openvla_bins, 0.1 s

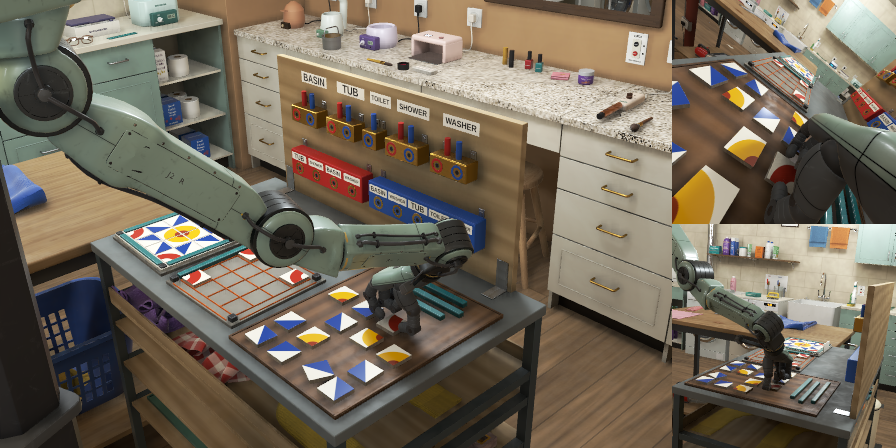R 113 202 1548, 3 88 47, -65 -34 68, 27, tips 22 24 129, 22 87 131, 8 52 90, -13 49 80. Base. Camera 893, -4 -89 -45

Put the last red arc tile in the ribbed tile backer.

128 128 128 128 128 128 46 128 128 128 128 128 128 128 128 128 128 128 128 128 128 128
